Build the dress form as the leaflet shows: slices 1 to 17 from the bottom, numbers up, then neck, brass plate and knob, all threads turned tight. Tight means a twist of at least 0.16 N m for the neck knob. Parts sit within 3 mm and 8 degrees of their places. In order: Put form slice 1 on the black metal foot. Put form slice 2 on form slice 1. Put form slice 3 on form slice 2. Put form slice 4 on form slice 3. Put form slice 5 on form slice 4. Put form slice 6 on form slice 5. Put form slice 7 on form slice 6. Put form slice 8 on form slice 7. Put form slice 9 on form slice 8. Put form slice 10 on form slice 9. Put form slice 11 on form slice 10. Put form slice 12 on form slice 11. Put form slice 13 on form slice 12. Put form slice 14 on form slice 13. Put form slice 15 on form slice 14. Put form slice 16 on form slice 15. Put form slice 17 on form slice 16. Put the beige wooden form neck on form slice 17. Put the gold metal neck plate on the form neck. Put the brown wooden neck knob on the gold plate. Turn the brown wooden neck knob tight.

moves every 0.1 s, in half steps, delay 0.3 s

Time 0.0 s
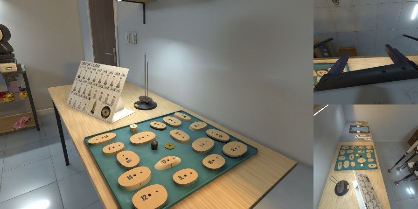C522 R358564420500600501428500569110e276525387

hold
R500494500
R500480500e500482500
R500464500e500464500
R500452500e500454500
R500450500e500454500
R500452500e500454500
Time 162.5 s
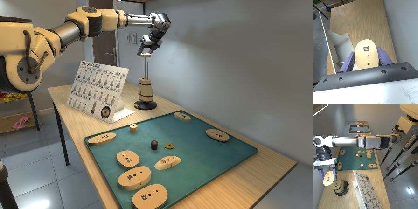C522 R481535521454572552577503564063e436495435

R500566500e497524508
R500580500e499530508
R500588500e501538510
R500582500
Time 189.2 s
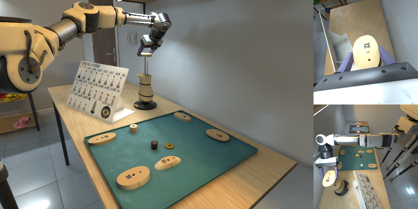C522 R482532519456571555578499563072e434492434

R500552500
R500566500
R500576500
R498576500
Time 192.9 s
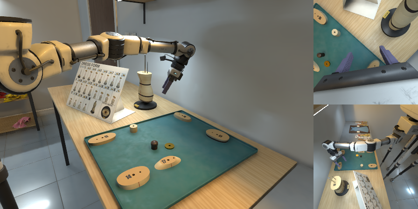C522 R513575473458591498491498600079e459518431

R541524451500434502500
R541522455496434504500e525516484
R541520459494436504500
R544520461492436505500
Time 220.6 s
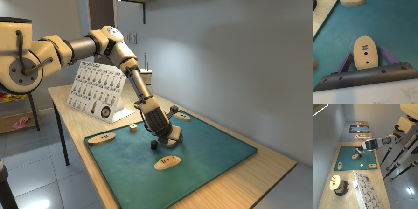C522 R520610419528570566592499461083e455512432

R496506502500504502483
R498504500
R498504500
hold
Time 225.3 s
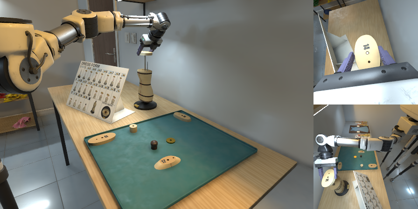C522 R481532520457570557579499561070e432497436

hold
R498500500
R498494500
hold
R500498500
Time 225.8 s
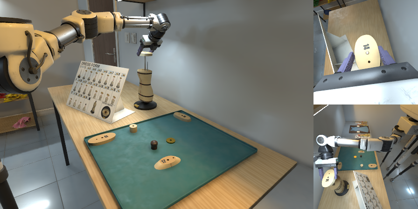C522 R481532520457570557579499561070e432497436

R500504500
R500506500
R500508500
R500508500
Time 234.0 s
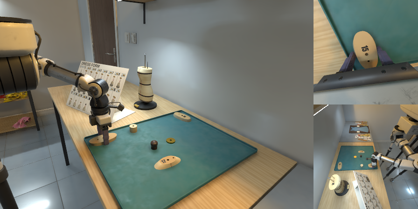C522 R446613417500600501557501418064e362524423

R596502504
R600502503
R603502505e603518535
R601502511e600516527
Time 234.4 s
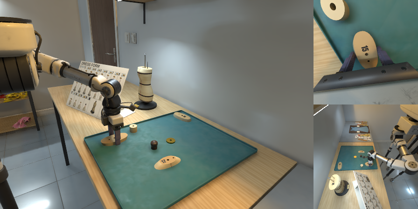C522 R462613418499600501557501418064e379529433

R596502526e590510520
R591502540
R585502548
R577502549
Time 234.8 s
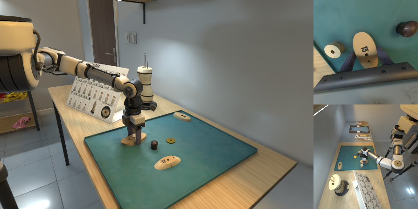C522 R483613420499600501557501418064e400532440

R565502542
R550502533
R534502524
R521502515
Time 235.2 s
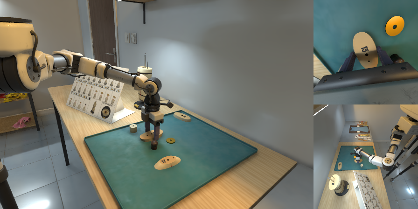C522 R501613430500600501557501418064e415534441

R511502507
hold
hold
hold
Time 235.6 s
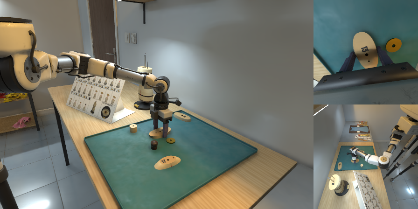C522 R508613434500600501557501418064e419535441

R500498496489500493500
R504494494477500485500e466516498
R507490487473500482500
R513490479473500482500
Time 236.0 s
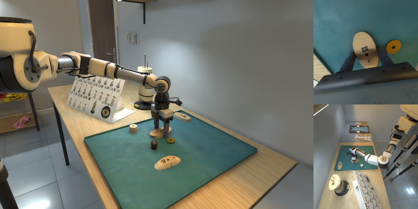C522 R508612434502600498557498418064e418536441

R520492471481500487500
R526496464489500493508
R527500460
R529500458
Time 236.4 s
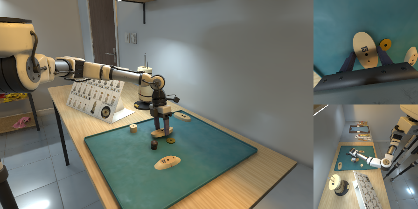C522 R511610430514597481555476420063e413541440

R526502464500500500508e528498500
R518502475500500500513
R507500487
hold
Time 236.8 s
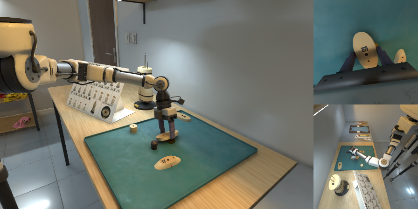C522 R517610421515597480555475420063e418542440

R500500500
hold
hold
R500504502502500500500
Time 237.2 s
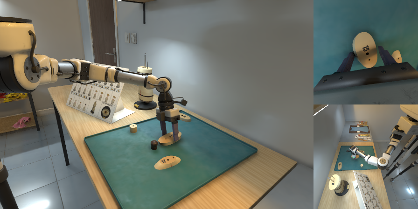C522 R518610419515597480555475420076e420542440

R500502500512498495500
R502502498523496490500
R506504498541492477500
R510504499554490464500
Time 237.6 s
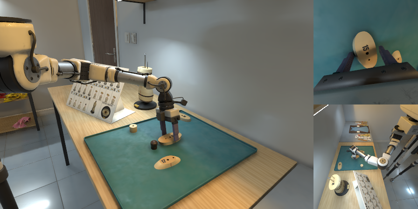C522 R518610419516597483555477420076e419541440

R510502499555492456500e472498500
R508502499553496454500e472520496
R504500500545498459500
R502498498534500466500
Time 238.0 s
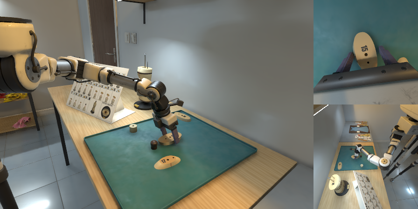C522 R519611419538591518556493418076e414539440

R500498500521500479500
hold
R502500502502500498500
hold
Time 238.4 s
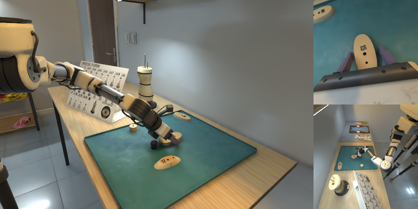C522 R520611419558572540556501417076e409548438

hold
R498502502500496500500
R496506504500490500484
R498506504500490500500
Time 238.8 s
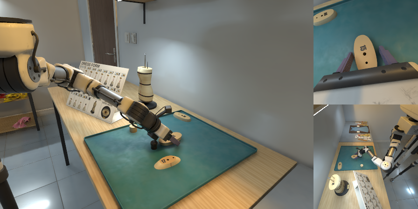C522 R520611419558571540556501417076e408548438

R498504502
hold
hold
hold
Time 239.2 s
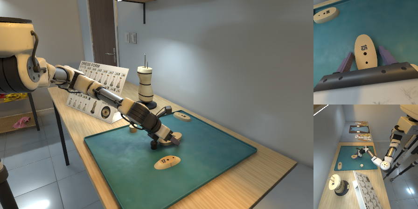C522 R519611419557570543560501420071e409550437

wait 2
R500492502
R500476504500498502500
R497450512500494500500
R494430524500488500500
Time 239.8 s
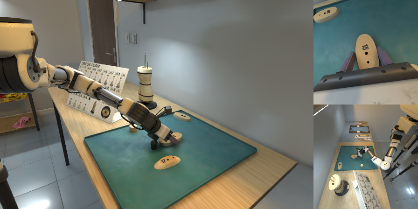C522 R519611419556570543560501420063e409550437

R487414545500478500500
R482404561500470500500
R479398574500464502500
R477398582500458502500
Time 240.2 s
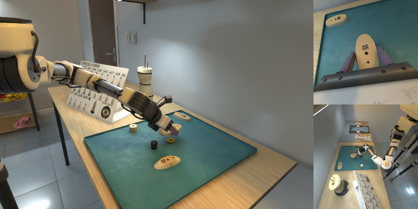C522 R518597425552571548568501426063e409542439

R476400588500456500500
R474404590500456500500
R470406592500454500500
R470408594502454500500
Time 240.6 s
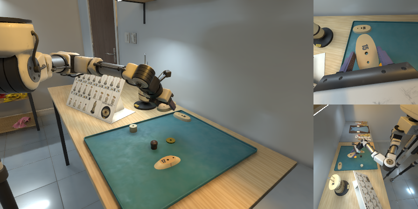C522 R513574442535571561586500450063e408532441

R470410596502454500500
R470412598502454500500e520436499
R470416598502452500500e522410495
R468416598504452502500e527400488
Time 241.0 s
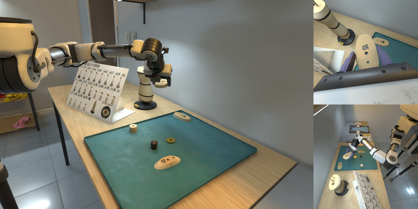C522 R506554462513571569598500482063e410522441

R467418600504452502500e535426488
R467422602504452500500e543454489
R465432603502454500500e549468491
R461444601502456500500e553476490
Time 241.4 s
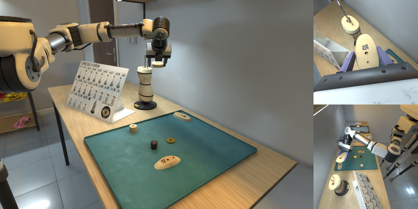C522 R499536483487570570598500518063e417504439

R458464597502460500500e554488492
R460486591502468500500e548500495
R459506581500478500500e538508499
R461516571500484500500e522516499
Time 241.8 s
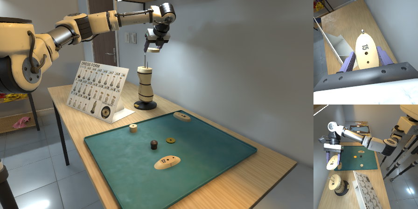C522 R491523505465570562587499549063e428499437

R469520550e508512501
R482518529e500508504
R493510514
hold
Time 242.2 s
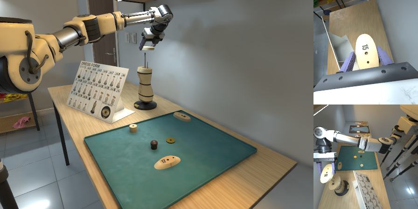C522 R483525519458571556580499561063e433501437

R500502500
hold
R500502500
R500508500
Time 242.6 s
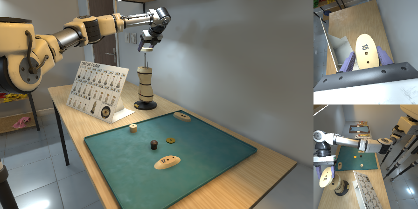C522 R482527521458571557580499560063e433501437

R500516500
R500520500
R500520500
R500518500
R500516500
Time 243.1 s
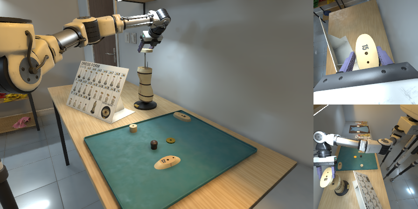C522 R482529521458571557580500560063e432503438

R500512500
R500508500
R500508500
hold
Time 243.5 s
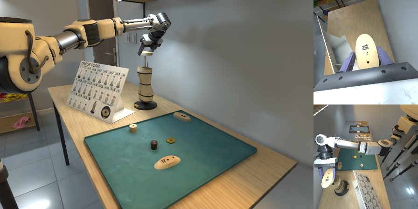C522 R482532521458570557580499560063e432505438

hold
R498502500
R498496500
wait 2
R500502500
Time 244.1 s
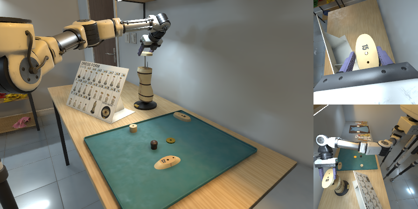C522 R481532521458571557580500560063e432505438

R500506500
R500508500
R500508500
hold
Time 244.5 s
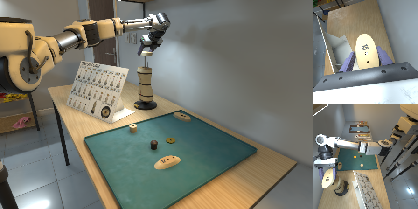C522 R481532521458571557580499560063e431505438

hold
hold
R502512500
R502526500
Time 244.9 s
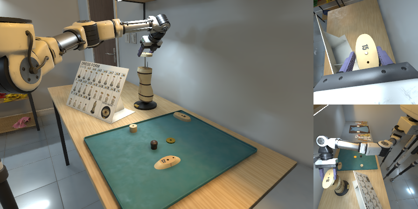C522 R481534521458571557580500560063e431505438

R500540500
R500548500
R500552500
R500550498
R500540498
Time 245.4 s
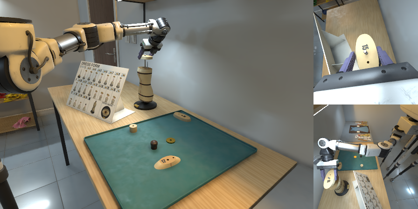C522 R482540521458570557580499560063e430509439

R500526500
R500512500
R500504500
hold
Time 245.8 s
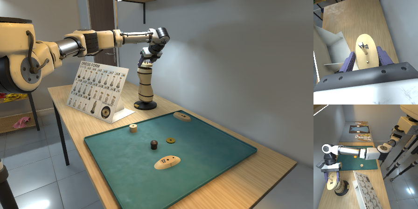C522 R482549521458570557580500560063e429514440

hold
R500502500500500500517
hold
hold
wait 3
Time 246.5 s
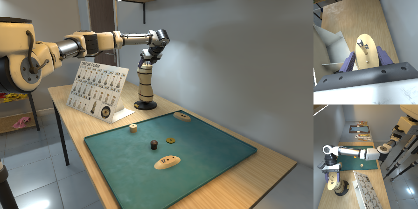C522 R482550521458570557580499560063e429514440

R504498494e504488500
R511496483e504490500
R526494468498496500500e518496497
R541498449496492496500e528500496
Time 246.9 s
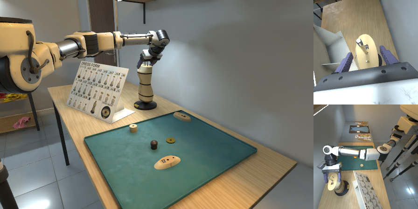C522 R482551521458570557580499560080e429513440

R554508436489482491500e546506491
R560524434483470485500e573516487
R562542438481458479488e585524480
R561554446480450475500
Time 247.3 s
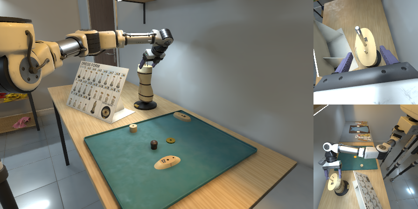C522 R488550513457572554577499563080e435513439

R555558454480446471500
R552558461484446469500
R546554467488444471500
R542550471492442472500
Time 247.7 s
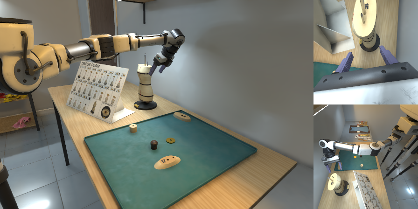C522 R501560500457586528553499585068e453519434

R538544471496440476500
R534540476499438480500
R533534478501438482500
R529532478503436486500
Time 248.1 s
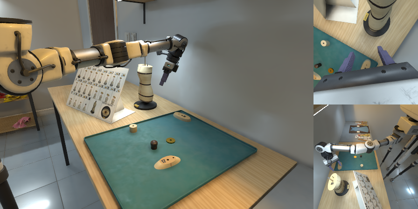C522 R511571493470595504512499599068e463524429

R525530480505436488500
R521526483503434492500e479518509
R519524483504434494500e485516509
R521522485504434494500
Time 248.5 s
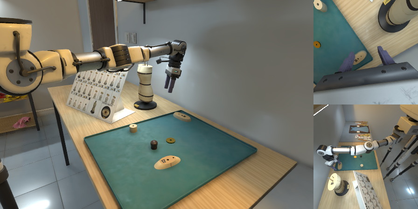C522 R518579487482598494465499594068e462529429

R521524485506434494500
R519528487506434496500
R521526491506436496500
R521526491504436498500
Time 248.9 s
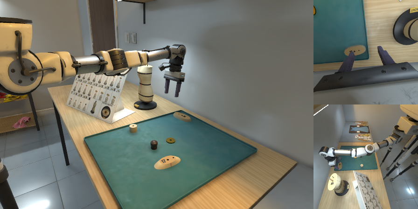C522 R522584484492599491425500566068e458533431

R521524491504434498500
R521526491506434500500e492518499
R519526491506434500500
R520526493506434500500
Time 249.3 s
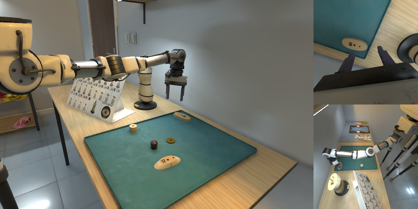C522 R527590482498600492403500523068e457539431

R520526495506436500500
R520526493504438502500
R518524493504444502500
R516520497504452502500
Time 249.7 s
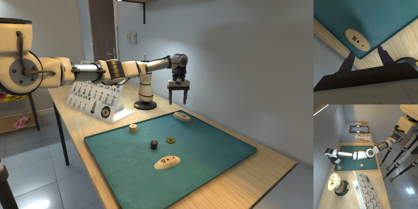C522 R531596480501600497403500474068e457543430

R512514497502466502500
R506510498500478500500
R502506500502488500500
hold
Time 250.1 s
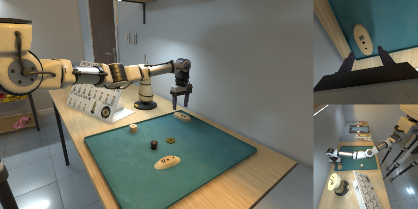C522 R535600479500600500420500439068e460545427

hold
hold
R502506498498500500500
R504514494
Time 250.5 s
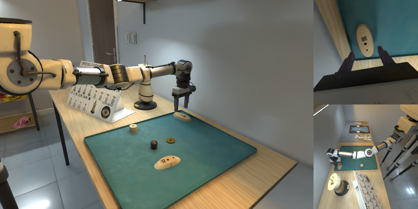C522 R535601479500600501425501434068e460545427

R505526492
R505536492
R505540492500498500500
R506536494
